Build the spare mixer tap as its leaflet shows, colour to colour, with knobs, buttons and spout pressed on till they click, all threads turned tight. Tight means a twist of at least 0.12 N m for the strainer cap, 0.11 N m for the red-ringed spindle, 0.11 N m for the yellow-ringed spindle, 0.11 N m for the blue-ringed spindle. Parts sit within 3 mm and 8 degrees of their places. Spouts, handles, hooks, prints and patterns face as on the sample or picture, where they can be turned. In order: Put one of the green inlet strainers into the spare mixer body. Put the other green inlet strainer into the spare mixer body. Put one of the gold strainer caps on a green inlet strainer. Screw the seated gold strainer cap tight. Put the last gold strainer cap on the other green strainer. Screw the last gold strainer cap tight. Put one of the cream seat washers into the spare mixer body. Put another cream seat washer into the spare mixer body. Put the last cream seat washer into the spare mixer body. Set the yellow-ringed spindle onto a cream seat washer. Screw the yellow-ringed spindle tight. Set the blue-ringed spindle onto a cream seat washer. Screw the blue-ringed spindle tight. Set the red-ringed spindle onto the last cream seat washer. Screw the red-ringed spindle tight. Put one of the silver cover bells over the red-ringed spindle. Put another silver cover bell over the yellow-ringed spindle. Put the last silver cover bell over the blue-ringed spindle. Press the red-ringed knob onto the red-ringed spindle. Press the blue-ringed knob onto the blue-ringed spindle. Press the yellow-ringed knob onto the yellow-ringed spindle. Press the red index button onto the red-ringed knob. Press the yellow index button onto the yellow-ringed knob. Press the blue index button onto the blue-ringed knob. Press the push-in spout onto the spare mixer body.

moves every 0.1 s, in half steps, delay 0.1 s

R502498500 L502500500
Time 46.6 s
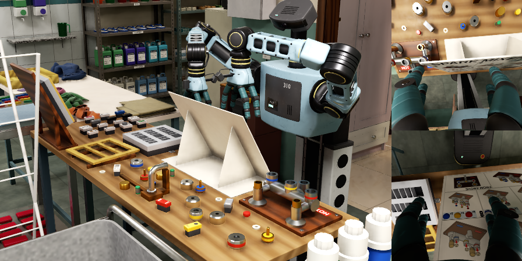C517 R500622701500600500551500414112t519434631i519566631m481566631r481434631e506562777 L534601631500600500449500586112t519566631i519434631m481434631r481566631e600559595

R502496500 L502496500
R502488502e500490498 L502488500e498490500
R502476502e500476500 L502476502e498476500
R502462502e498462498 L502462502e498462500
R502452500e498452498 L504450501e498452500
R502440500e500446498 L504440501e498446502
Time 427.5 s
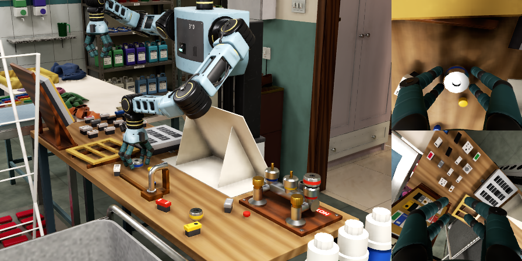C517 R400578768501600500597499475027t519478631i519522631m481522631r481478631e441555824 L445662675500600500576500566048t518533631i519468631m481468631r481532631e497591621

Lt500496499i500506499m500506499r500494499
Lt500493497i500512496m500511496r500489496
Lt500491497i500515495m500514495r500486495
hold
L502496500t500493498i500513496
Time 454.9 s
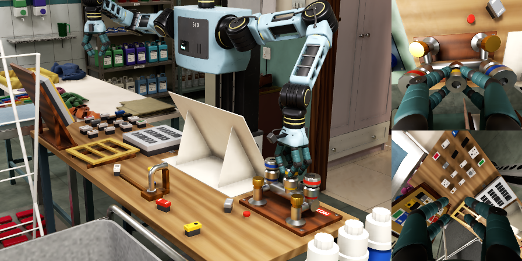C517 R396578773500600500599500484027t519478631i519522631m481522631r481478631e432555833 L568634586500600500448500585014t520514630i519483630m481483630r481516630e594534641

Lt500504500i500495500m500496500r500504500
Lt499509500i500492500m500492500r500508500
Lt499511501i500492500m500490501r500510501
Lt499508501i500496500m500493501r500506501
L500498502t500503501m500498501r500502501
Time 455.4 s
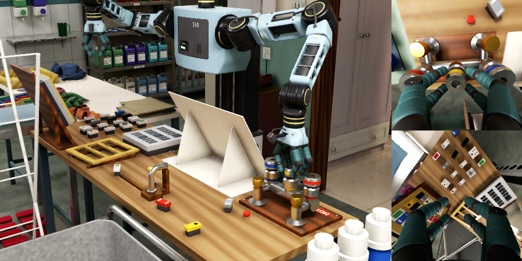C517 R396578773500600500599500484027t519478631i519522631m481522631r481478631e432555833 L567634586500600500448500585033t519524630i519475631m481475631r481525630e594534641

L502492502m500501500
L500482502500498500500m500502500
L498468500500490500500
L492456497500478500500
L483448492500454500500
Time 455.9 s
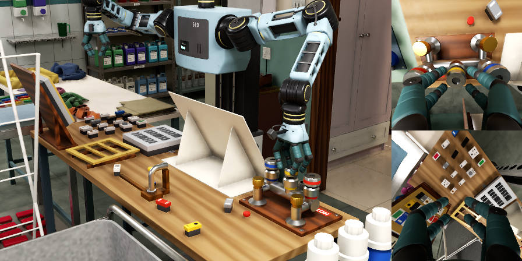C517 R396578773500600500599500484027t519478631i519522631m481522631r481478631e432555833 L567631586500600500446500584035t519526631i519474631m481474631r481525631e595533642

L472446486500430500500t500499500m500501500r500499500
L459450481500402500500r500499500e493498491
L451458478500382500500r500501500e488504481
L448472474500368500500r500501500e485508476
L450486474500362500500e480512468
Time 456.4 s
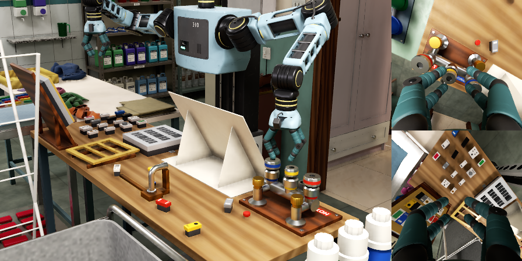C517 R396578773500600500599500484027t519478631i519522631m481522631r481478631e432555833 L560620582500600500406500535034t519525631i519474631m481475631r481525631e594531642

L452506474500362500500
L454526476500362500500
L457542477500360500500
L459552479500360500500
L459556479498360500500
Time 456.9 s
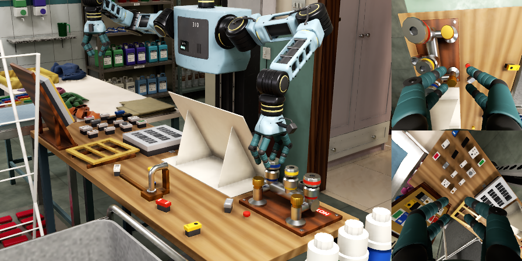C517 R396578773500600500599500484027t519478631i519522631m481522631r481478631e432555833 L549624576500600501422501437034t519525631i519474631m481475631r481525631e589535634

L459556479498360500500
L459556477498360500500
L461556479500360500500
L463558481500360500500
L464556485498360500500
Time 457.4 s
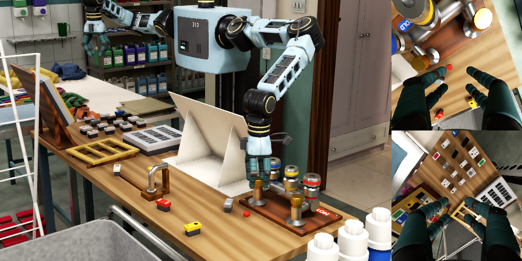C517 R396578773500600500599500484027t519478631i519522631m481522631r481478631e432555833 L540636571500600501515501401034t519525631i519474631m481475631r481525631e581544626

L469556494498362500500
L478556503498364500500
L488552514500374500500
L497546521500390500500
L501534522500416500500
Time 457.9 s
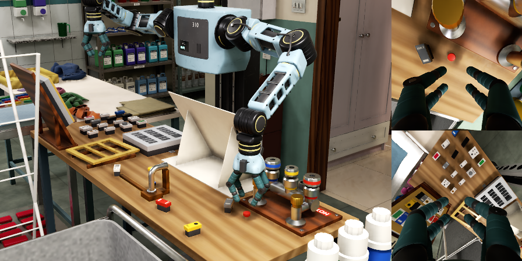C517 R396578773500600500599500484027t519478631i519522631m481522631r481478631e432555833 L535649570500600500591500460034t519525631i519474631m481475631r481525631e575552622

L502524518500442500500
L502512512500466500500
hold
hold
hold
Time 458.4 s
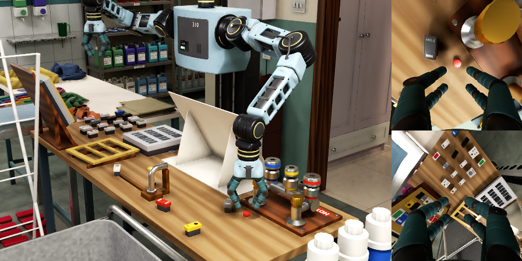C517 R396578773500600500599500484027t519478631i519522631m481522631r481478631e432555833 L535653573500600500600500493034t519525631i519474631m481475631r481525631e575554622

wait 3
L504510501500496500500
L504524501500490500500
L504542501500488500500
L504548501498488500500
L504542501498492500500
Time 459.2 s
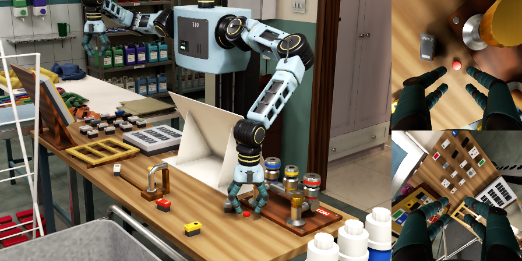C517 R396578773501600500599499484027t519478631i519522631m481522631r481478631e432555833 L535658573500600501600500499034t519525631i519474631m481475631r481525631e574556621

L502530502
L500514502500498500500
hold
L502500502
Lt500494500i500505500m500506500r500494500
Lt500489500i500511500m500511500r500488500
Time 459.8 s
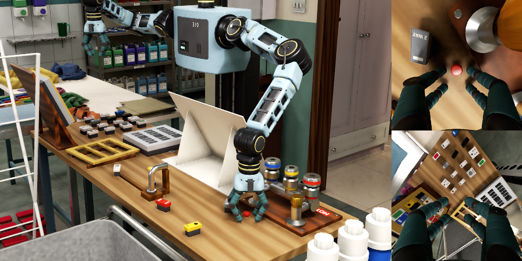C517 R396578773500600500599500484027t519478631i519522631m481522631r481478631e432555833 L536663573500600500600500502034t519525631i519474631m481475631r481525631e572560621

Lt500492500i500511500
Lt500495500i500504500m500505500r500495500
Lm500501500
Lt500495498i500506498m500505498r500495498
Lt500491496i500513495m500511495r500488495
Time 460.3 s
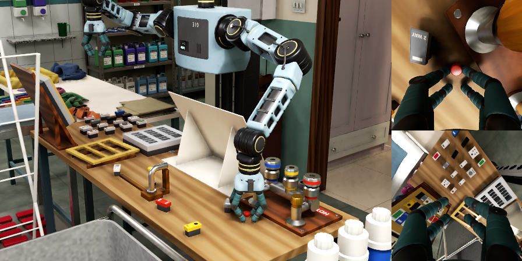C517 R396578773501600500599500484027t519478631i519522631m481522631r481478631e432555833 L536663573500600500600500502018t519516631i519482631m481485631r481515631e572560621

Lt500489495i500517493m500515493r500485493
L500498502i500516494m500511495
L500496502t500490497i500517494m500507497r500493497
L500492502
L502482502
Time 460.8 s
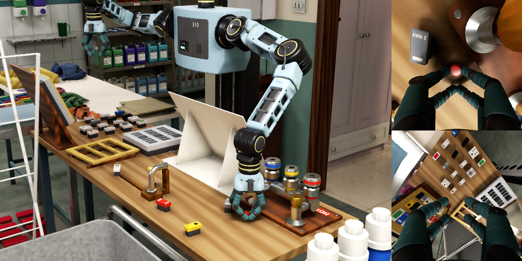C517 R396578773501600500599500484027t519478631i519522631m481522631r481478631e432555833 L536663573500600500600500502015t519514630i519483631m481494627r481506627e572559621

L502470502
L502456502
L500450502
L500454502
L500464502
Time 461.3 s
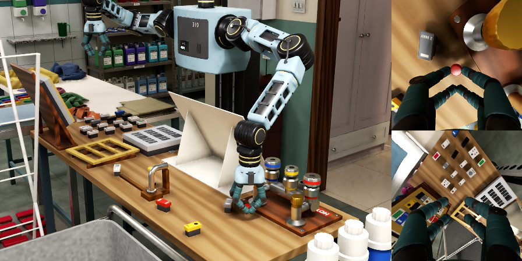C517 R396578773501600500599500484027t519478631i519522631m481522631r481478631e432555833 L536657573500600500600500502015t519514631i519483631m481494627r481506627e574555621

L500478502
hold
hold
hold
L503490494500496500500
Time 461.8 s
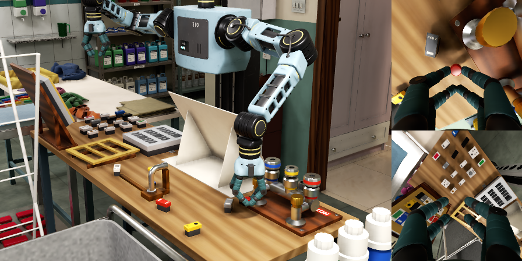C517 R396578773501600500599499484027t519478631i519522631m481522631r481478631e432555833 L536652573500600500600500502015t519514631i519483631m481494627r481506627e575553622

L506478487500492500500
L517460478500486500500
L533442474500478500500
L555424473500472500500
L574412476500466500500e538454525
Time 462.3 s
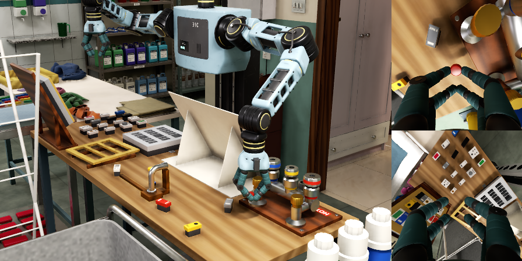C517 R396578773501600500599499484027t519478631i519522631m481522631r481478631e432555833 L539644569500600500599500511015t519514631i519483631m481494627r481506627e576550622

L586404481500464500500
L595404486500462500500
L602414491500464500500
L606428494500464500500
L609452500500464500500
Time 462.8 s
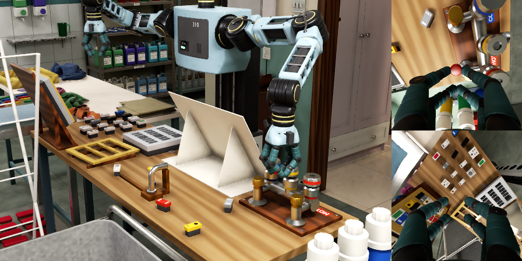C517 R396578773500600500599500484027t519478631i519522631m481522631r481478631e432555833 L558625565500600500593500537015t519514631i519483631m481494627r481506627e585540629

L608476506500466500500
L598500509500472500500
L580514510500478500500
L553520507500486498500
L529518506500492498500
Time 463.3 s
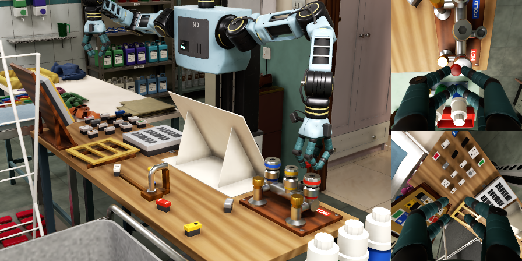C517 R396578773500600500599500484027t519478631i519522631m481522631r481478631e432555833 L579622566499600500582501557015t519514631i519483631m481494627r481506627e589534635

L513512504
hold
hold
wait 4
L500502502
L500506502
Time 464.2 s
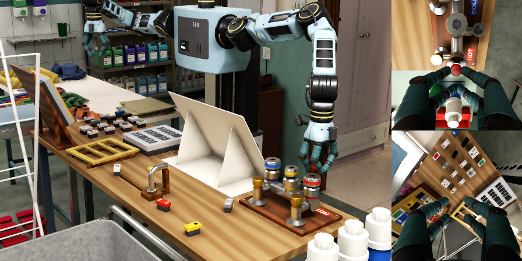C517 R396578773500600500599500484027t519478631i519522631m481522631r481478631e432555833 L582624567500600500581500558015t519514631i519483631m481494627r481506627e589534635

L501512504
L501514504
L502514502
L504512499
L504510499
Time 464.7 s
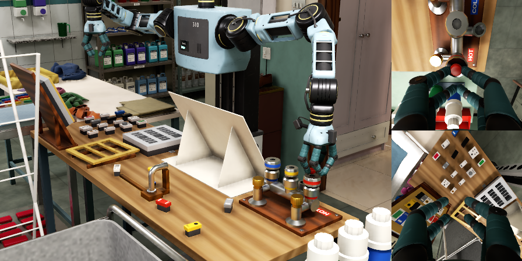C517 R396578773500600500599500484027t519478631i519522631m481522631r481478631e432555833 L581627567500600500581500558015t519514631i519483631m481494627r481506627e589535634

L504506499
hold
L500500502
hold
hold
Lt500495498i500509497m500503499r500497499
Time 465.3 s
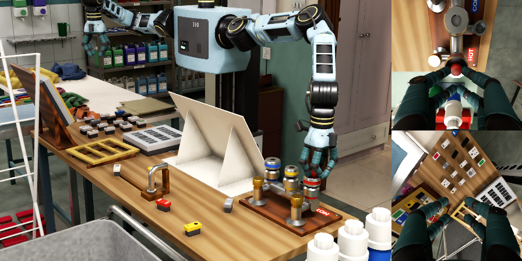C517 R396578773500600500599500484027t519478631i519522631m481522631r481478631e432555833 L582628567500600500581500558015t519514631i519483631m481494627r481506627e588536633

Lt501500500i500499500m500499500r500499500
Lt500502500i500498500m500498500r500502500
Lt500504500i500496500m500496500r500504500
Lt499507500i500494500m500492501r500509501
Lt499508500i500493500m500490502r500511502
Lt499507500i500493500m500490503r500510503
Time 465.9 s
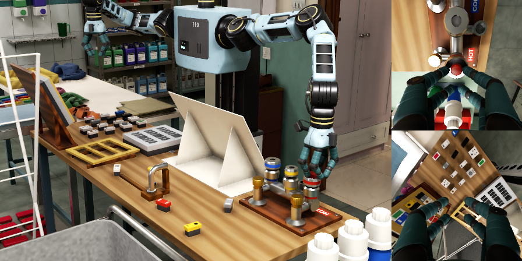C517 R396578773500600500599500484027t519478631i519522631m481522631r481478631e432555833 L582628567500600500581500558024t519519631i519479631m481488628r481512628e588536633

Li500496500m500492502r500508502
L500494502t500500501i500502500m500495502
L500484500t500498500i500504500m500497501r500503501
L500480500t500489500i500511500m500509501r500491501
Lt500488499i500512500
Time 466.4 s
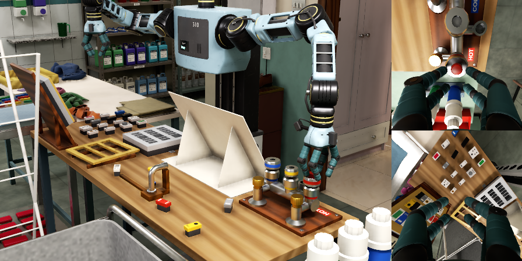C517 R396578773500600500599500484027t519478631i519522631m481522631r481478631e432555833 L582627566500600500581500558030t518523631i519476631m481479631r481521631e588536633

Lt500490500i500511500m500505500r500495500
Li500505500m500504500r500496500
L500498502t501500500m500502499r500497499
Lt500496498i500507497m500510497r500490497
Lt500499500i500501500m500501500r500499500
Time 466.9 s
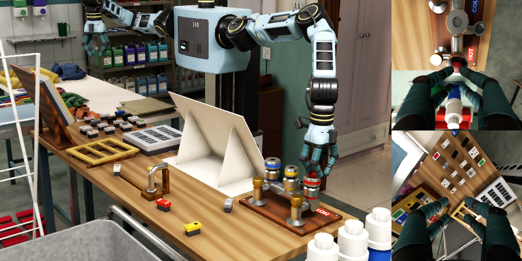C517 R396578773500600500599500484027t519478631i519522631m481522631r481478631e432555833 L582626566500600500581500558009t519512631i519487631m481488631r481512631e588535634

L501502504t500496499i500506498m500506498r500495498
L501506504t500493498i500510496m500509496r500491496
L501512504t500501501i500499501m500498501r500502501
L500516502r500504502
L498522500t500505502
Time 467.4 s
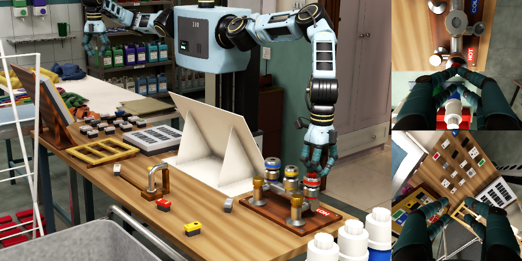C517 R396578773500600500599500484027t519478631i519522631m481522631r481478631e432555833 L582627567500600500581500558000t518507629i519493629m481493630r481507630e588535634

L498526500
L498528500t500506503i500494503
L500528500t501506503i500492504
L498528500t501507503i500492504
Lt501508504i500491504
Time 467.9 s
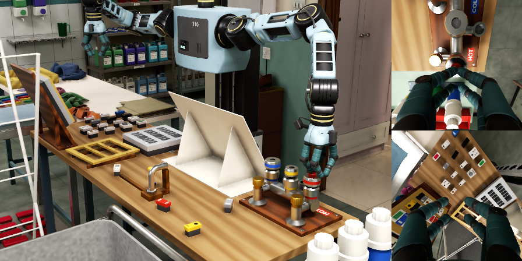C517 R396578774501600500599499484027t519478631i519522631m481522631r481478631e432555833 L582627567500600500581501559000t518507629i519493629m481490631r481511631e588536633

Lt501509504i500490505
Lt501510505
Lt501511505i500488505
L498526500t501510504
L500520500t501504501i500485507
L500514500t500502501i500484507
L502506500t500498500i500482508
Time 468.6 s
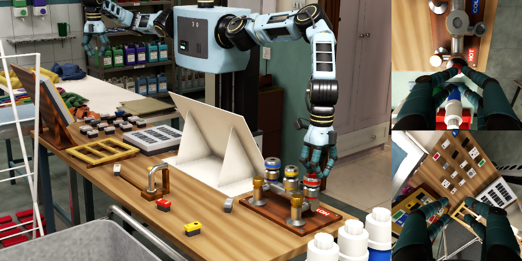C517 R396578774501600500599499484027t519478631i519522631m481522631r481478631e432555833 L581627567499600500581501559006t519517633i519495628m481490631r481511631e588536633

L502500500t499495498i500481508
L500498498t499495498i500481507
L498498498t500506498i500470504m500489500r500511500
Lt500508499i500470502
Li500492498r500509500
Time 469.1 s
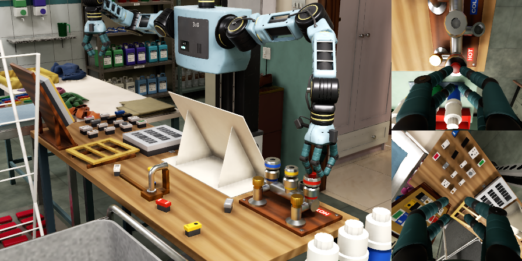C517 R397578773500600500599500484027t519478631i519522631m481522631r481478631e432555833 L582626567500600500581500558011t518512632i519486633m481490631r481511631e588535634

Li500507497
Li500513497
hold
L502502502
L500510500
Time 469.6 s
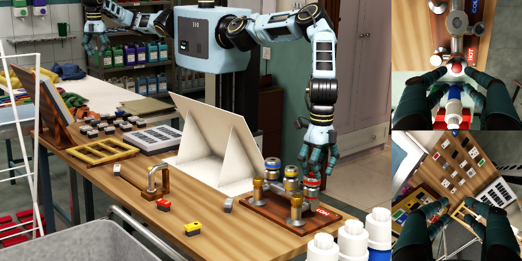C517 R396578773500600500599500484027t519478631i519522631m481522631r481478631e432555833 L582626567500600500581500558029t519521631i519475632m481479631r481521631e588535634

L500514500t500495500i500506500m500505500r500494500
hold
Lt500495500i500505500
Lt500498500i500505500m500505500r500496500
Lt500497499i500505498m500504499r500495498
